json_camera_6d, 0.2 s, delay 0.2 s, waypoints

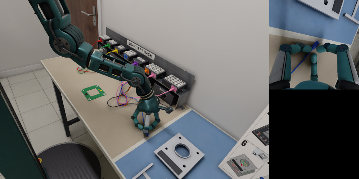R 43 176 686, -11 97 21, -88 1 -48, 17, tips 0 -17 137, 14 8 136, -15 9 136. Base. Camera 554, 9 -79 -60
{"arm": {"position": [0.043, 0.176, 0.686], "rotation": [0.470, 0.238, -0.850, -0.876, 0.005, -0.483], "gripper": 0.017, "thumb": [0.000, -0.017, 0.137], "index": [0.014, 0.008, 0.136], "middle": [-0.015, 0.009, 0.136]}, "base": [0.000, 0.000, 0.000]}

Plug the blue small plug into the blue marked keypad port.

{"arm": {"position": [0.047, 0.175, 0.686], "rotation": [0.568, 0.188, -0.801, -0.821, 0.062, -0.568], "gripper": 0.017, "thumb": [0.000, -0.017, 0.137], "index": [0.014, 0.008, 0.136], "middle": [-0.015, 0.008, 0.136]}, "base": [0.000, 0.000, 0.000]}
